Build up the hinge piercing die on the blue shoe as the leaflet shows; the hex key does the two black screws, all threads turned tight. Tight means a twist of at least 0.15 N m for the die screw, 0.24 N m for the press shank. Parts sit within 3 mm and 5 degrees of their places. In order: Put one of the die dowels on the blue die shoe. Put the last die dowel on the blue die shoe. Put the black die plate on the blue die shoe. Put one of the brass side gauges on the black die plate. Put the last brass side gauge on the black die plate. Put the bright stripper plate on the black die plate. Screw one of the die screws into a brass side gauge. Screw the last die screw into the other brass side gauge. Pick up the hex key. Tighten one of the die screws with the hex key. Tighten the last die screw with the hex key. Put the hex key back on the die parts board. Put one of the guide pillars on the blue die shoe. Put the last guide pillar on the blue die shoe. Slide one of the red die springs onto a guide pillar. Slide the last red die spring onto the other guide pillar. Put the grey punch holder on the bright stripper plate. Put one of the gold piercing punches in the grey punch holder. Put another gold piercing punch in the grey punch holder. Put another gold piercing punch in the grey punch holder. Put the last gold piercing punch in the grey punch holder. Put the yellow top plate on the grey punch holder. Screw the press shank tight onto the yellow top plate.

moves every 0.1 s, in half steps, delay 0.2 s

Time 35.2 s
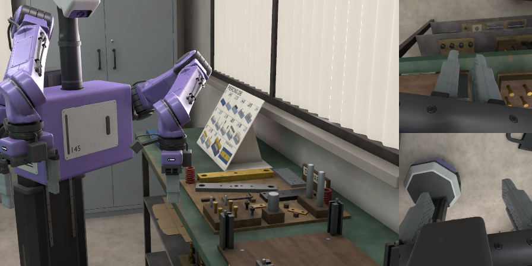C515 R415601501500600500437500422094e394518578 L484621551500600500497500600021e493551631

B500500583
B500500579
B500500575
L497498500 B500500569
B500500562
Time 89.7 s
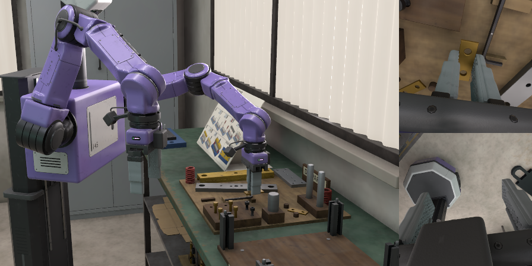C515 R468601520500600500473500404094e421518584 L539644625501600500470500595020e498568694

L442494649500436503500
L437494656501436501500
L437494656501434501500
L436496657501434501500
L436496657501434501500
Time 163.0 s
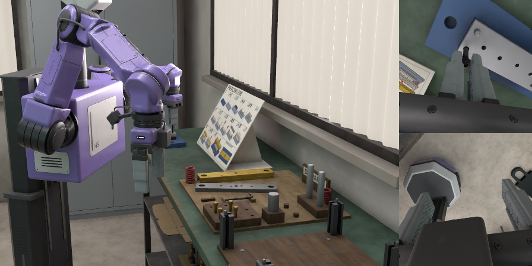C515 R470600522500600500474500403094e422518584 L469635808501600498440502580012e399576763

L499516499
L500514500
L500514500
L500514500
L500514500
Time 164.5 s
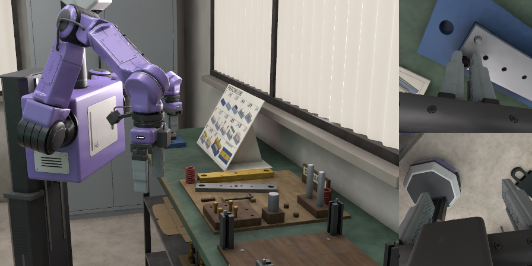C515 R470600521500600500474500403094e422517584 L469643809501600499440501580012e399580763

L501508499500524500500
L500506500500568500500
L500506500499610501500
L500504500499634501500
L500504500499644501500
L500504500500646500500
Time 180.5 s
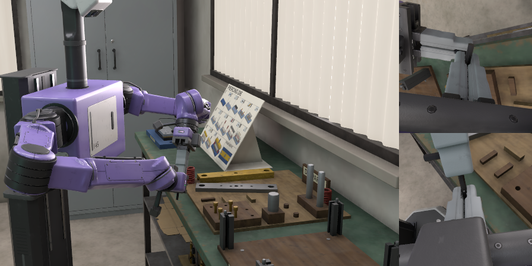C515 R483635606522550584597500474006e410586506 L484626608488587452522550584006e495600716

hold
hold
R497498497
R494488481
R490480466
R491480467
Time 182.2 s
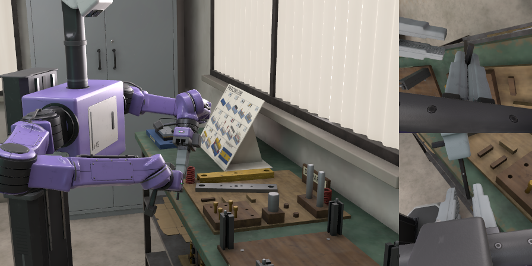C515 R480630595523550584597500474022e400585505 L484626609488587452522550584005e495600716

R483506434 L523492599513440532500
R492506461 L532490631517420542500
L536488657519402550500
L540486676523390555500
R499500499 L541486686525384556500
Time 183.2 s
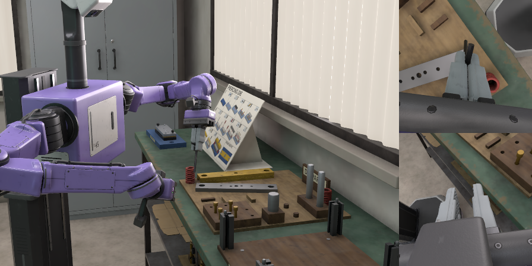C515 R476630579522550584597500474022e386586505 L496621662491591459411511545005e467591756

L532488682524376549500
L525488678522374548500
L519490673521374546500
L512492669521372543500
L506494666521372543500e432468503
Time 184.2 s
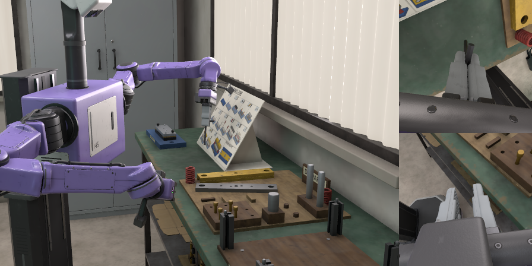C515 R476630579522550584597500474022e386586505 L504618731493595470483470406005e428574768

L484500630517384530500
L481500627516384529500
L476502631517378528500
L471502633517372528500e479486495
L465502633516370526500
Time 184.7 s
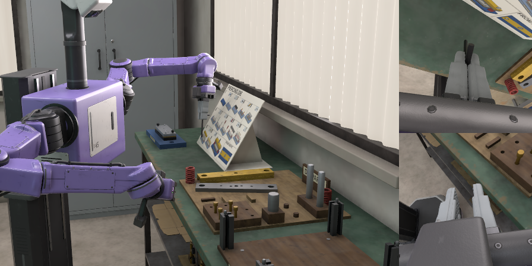C515 R476630579522550584597500474022e386586505 L501618758494597476564485425005e421570767

L460502627516368526500
L454502624516368523500
L450502620515368522500
L444502617516368520500e483496496
L440502612515368519500
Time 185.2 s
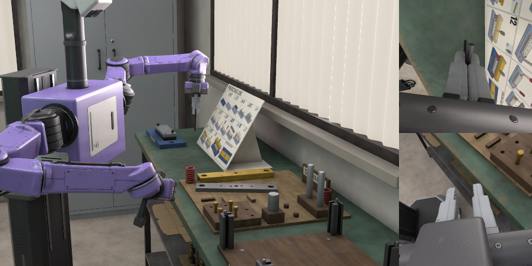C515 R476630579522550584597500474022e386586505 L494618784496598482600505505005e417569766

L435500609513366518500
L431500605514366515500
L425500602512366513500
L421502597512366513500e482506498
L418500594512366510500
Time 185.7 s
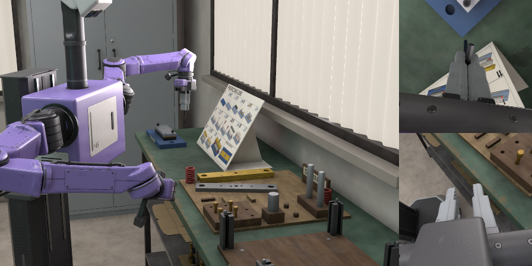C515 R476630579522550584597500474022e386586505 L481618806498599488554511583005e413569766

L417500593512366510500
L417500593511366506500
L417502593511368506500
L419502592510370505500
L425502583508382503500
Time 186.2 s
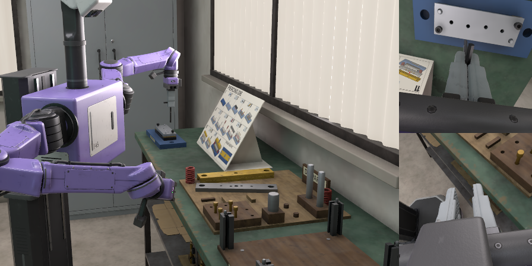C515 R476630579522550584597500474022e386586505 L465618826499600494464505593005e410572766

L435502571508396500500
L454506551507426502500
L472510531506452500500
L487508515
hold
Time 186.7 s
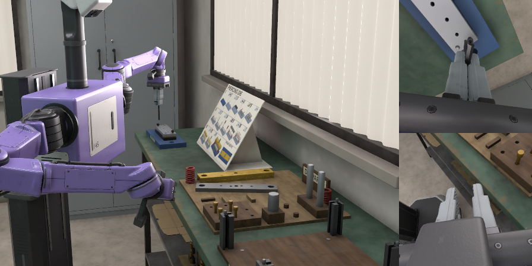C515 R476630579522550584597500474022e386586505 L451619840500600499411501545005e412575767

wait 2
L500500500500500500500
hold
L501502501500506500500
L501504501500516500500
L500508500500528500500e500496500
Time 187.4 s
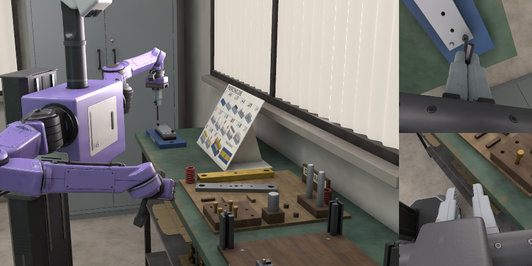C515 R476630579522550584597500474022e386586505 L450620842500600500408500539005e413576767

L500510500500534500500e500494500
L500510500500536500500
L501508501500536500500
L501510501500530500500
L500510500
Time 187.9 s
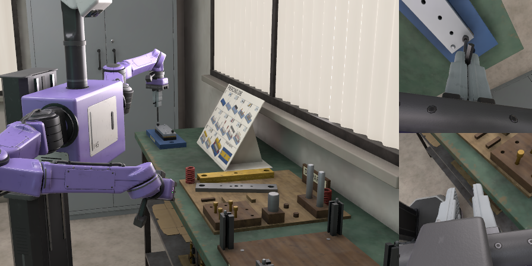C515 R476630579522550584597500474022e386586505 L450622842500600500416500554005e413575767

L500512500
L500512500
L500512500
L500512500
L500510500
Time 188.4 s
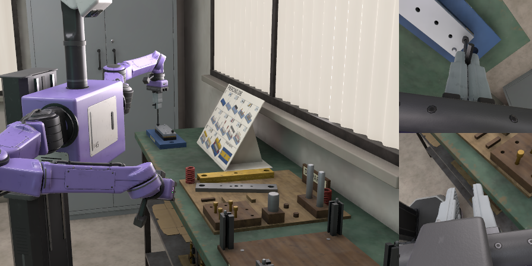C515 R476630579522550584597500474022e386586505 L450624842500600500424500564005e413576767

hold
L500500500
hold
hold
hold
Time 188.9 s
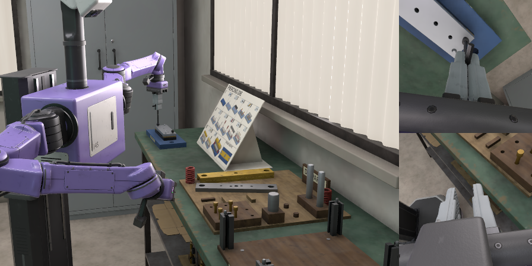C515 R476630579522550584597500474022e386586505 L450625842500600500424500564005e413577767

hold
hold
L500500500500544500500
L500500500500588500500
L501500499500624500500
L501500499500634500500
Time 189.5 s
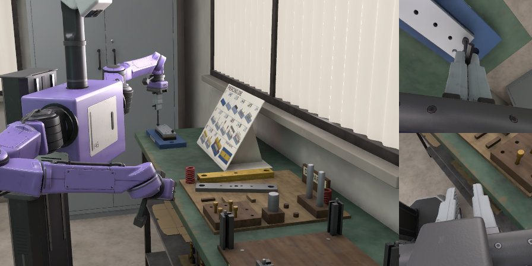C515 R476630579522550584597500474022e386586505 L450625842500600500430500572005e413577767

L501500499500638500500
L501500499500638500500
L501500499500638500500
L500500500500638500500
L500500500500640500500
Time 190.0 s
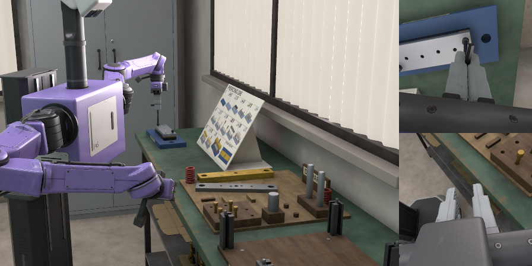C515 R476630579522550584597500474022e386586505 L450625842500600500516500599005e413575767

L500500500500640500500
L500500500500640500500e500488497
L499500499500640500500
L499500499501640499500
L500500500500640500500
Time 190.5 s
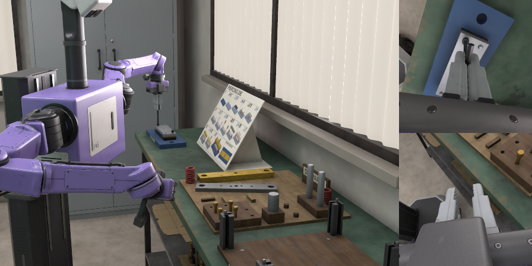C515 R476630579522550584597500474022e386586505 L450625842500600500591501542005e413573767

L500500500500638500500
L500500500500638500500
L500500500500638500500
L500500500500640500500
L499500501500640500500e504486499
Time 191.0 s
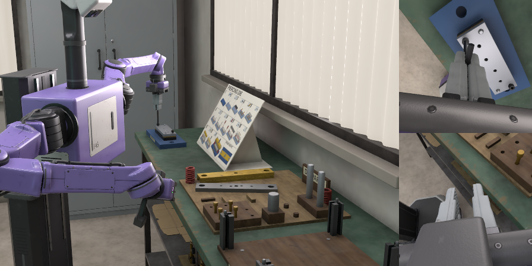C515 R476630579522550584597500474022e386586505 L450625841500600500586501449005e413572766

L499500501499640499500
L499500501499640499500
L501500501500640500500
L501500501500640500500
L501500501500640500500
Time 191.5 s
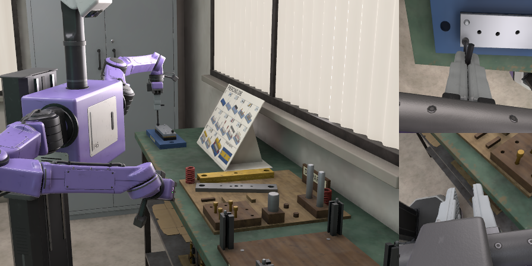C515 R476630579522550584597500474022e386586505 L450625842500600500506500400005e413570766

L501500501500640500500
L501500501500632500500
L500500500500596500500
hold
hold
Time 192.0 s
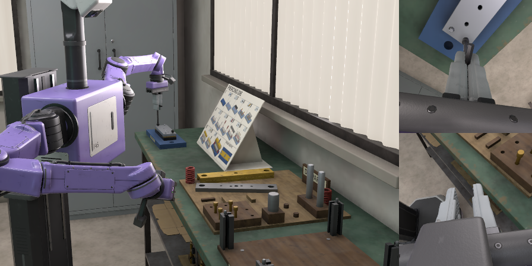C515 R476630579522550584597500474022e386586505 L450625842500600500422500438005e414569766

L500500500
L500500500500502500500
hold
hold
hold
hold
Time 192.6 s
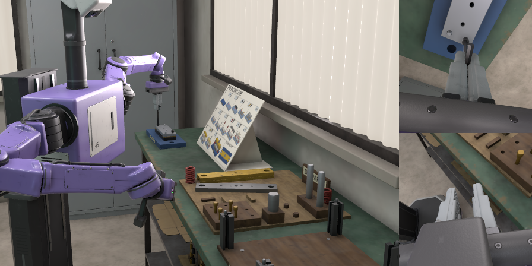C515 R476630579522550584597500474022e386586505 L450625842500600500413500450005e414569766

hold
L499502501
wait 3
L499494501500492500500
L499486501500478500500
L499486501500442500500
L499488499501404501500
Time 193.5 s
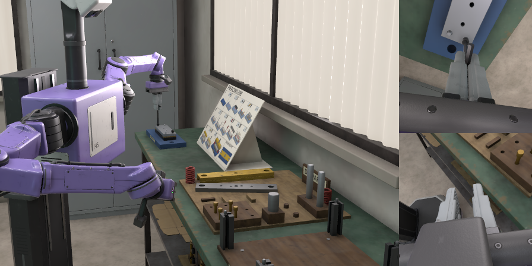C515 R476630579522550584597500474022e386586505 L450625842500600500414500450005e414569766

L499496499501374501500e497494497
L500498497500362500500
L500500500501358499500
L500500500501356499500
L500500500501356499500
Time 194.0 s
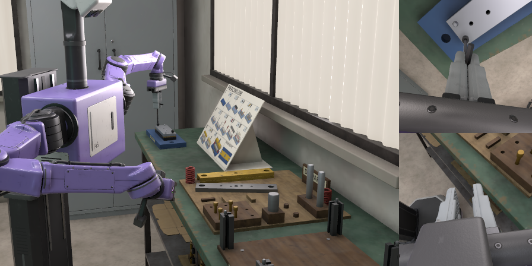C515 R476630579522550584597500474022e386586505 L450624842500600500460500408005e414568766

L499500499500356500500
L501500499500356500500
L501500499500356500500
L501498499500356500500
L501498499500356500500
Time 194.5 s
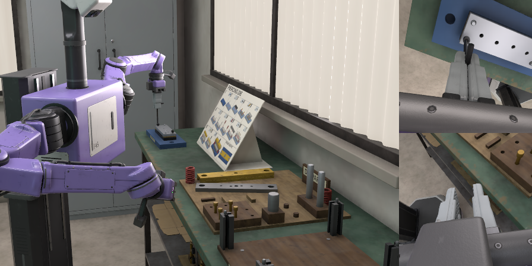C515 R476630579522550584597500474022e386586505 L450624842500600500555500417005e413570766

L501498499500356500500
L501500499500356500500e501502501
L500500500500356500500
L500500500500356500500
L500500500500356500500
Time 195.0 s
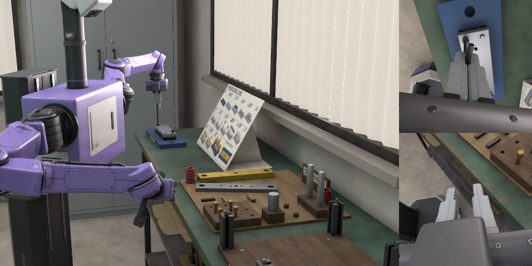C515 R476630579522550584597500474022e386586505 L450623842500600500600500502005e413572766

L500500500500356500500
L500500500500356500500
L500500500500356500500
L500500500500356500500
L500498500500356500500
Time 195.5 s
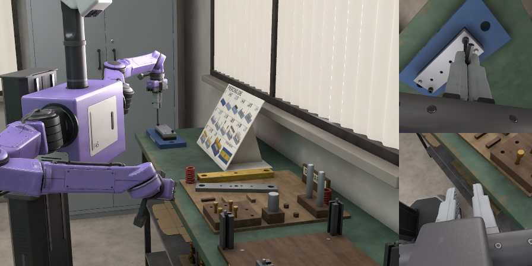C515 R476630579522550584597500474022e386586505 L450624842500600500552500586005e413573767

L500498500500356500500e503508503
L500500500500356500500
L500500500500356500500
L500500500500362500500
L500504500500400500500
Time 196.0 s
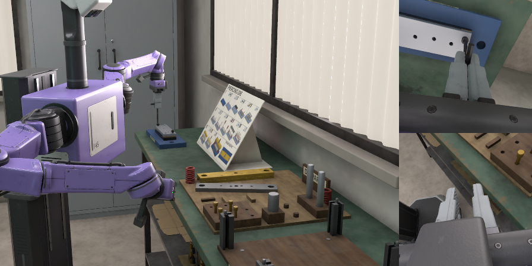C515 R476630579522550584597500474022e386586505 L450624842500600500455500590005e413575767

L500508500
hold
L500504500500494500500
hold
hold
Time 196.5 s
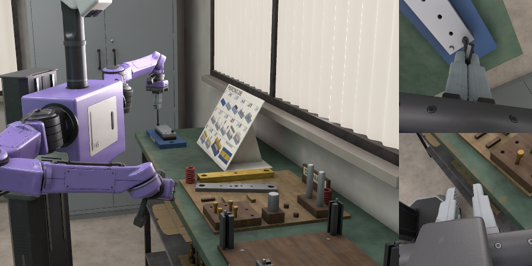C515 R476630579522550584597500474022e386586505 L450624842500600500411500546005e413578767

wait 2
L500502500
hold
L500504500
L500504500500506500500
L500504500500546500500
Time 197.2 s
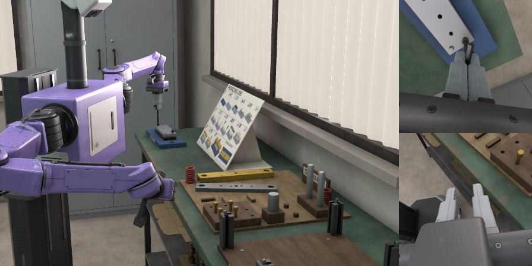C515 R476630579522550584597500474022e386586505 L450625842500600500411500545005e413578767

L500502500500590500500e500484497
L500500500500626500500
L500500500500642500500
L500500500500646500500
L499500499501648501500
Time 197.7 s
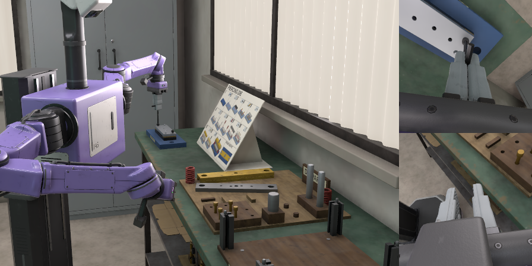C515 R476630579522550584597500474022e386587505 L450625842500600500441500581005e413577767

L499500499501648501500
L499502499501650501500
L499502499500650503500
L497502500500650503500
L497502500499648501500
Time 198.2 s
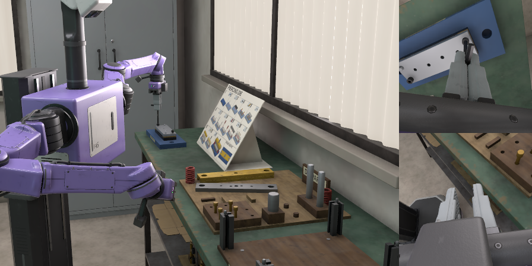C515 R476630579522550584597500474022e386587505 L450625842500600500540500592005e412574767

L499502501499648501500
L499502501500648500500
L499502501501650501500e500484497
L499502501500650500500
L499502501501650501500
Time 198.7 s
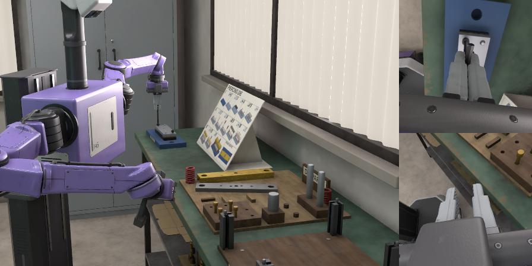C515 R476630579522550584597500474022e386587505 L450626842500600500599500513005e413573767

L499502501500648503500
L499502501501648501500
L499502501500648500500
L499502501500650500500
L499502501499650501500
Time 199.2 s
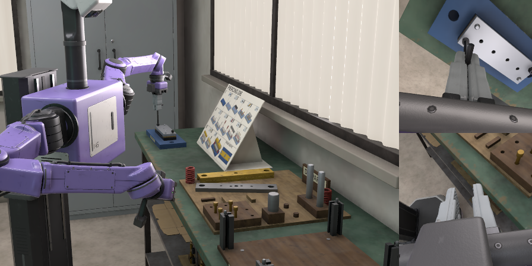C515 R476630579522550584597500474022e386586505 L450626842500600501561501421005e413571766

L499502501500650503500
L499502501500650503500
L499502501500650500500
L499502501499648501500
L500502503499640501500
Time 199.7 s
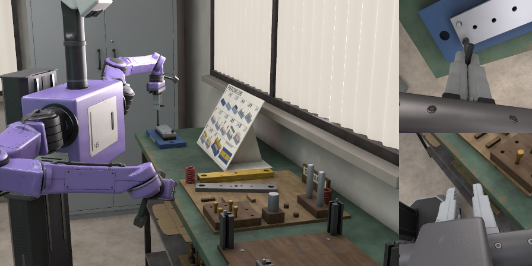C515 R476630579522550584597500474022e386586505 L450626842500600501462501407005e413570766

L500502500500602503500
L500502500501558501500
hold
hold
hold
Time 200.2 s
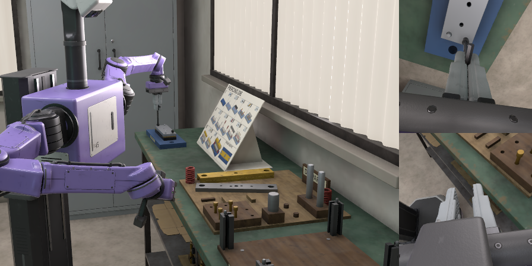C515 R476630579522550584597500474022e386586505 L450626842500600500409500458005e414570766

hold
L499494501499492501500e509488498
L499486501500478500500e506488500
L499484501500442500500e504490499
L500488500501404501500e501496499
L500494500501374501500
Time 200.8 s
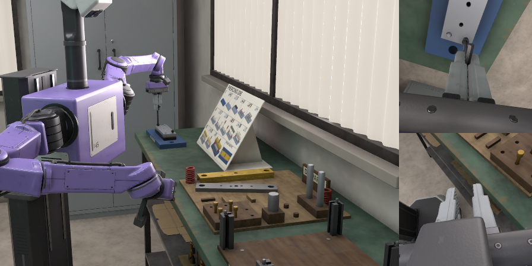C515 R476630579522550584597500474022e386586505 L450625842500600500410500456005e414569766

L501498499500362500500
L501500499501358499500
L501500499501356499500
L500500500501356499500
L500500500500356500500
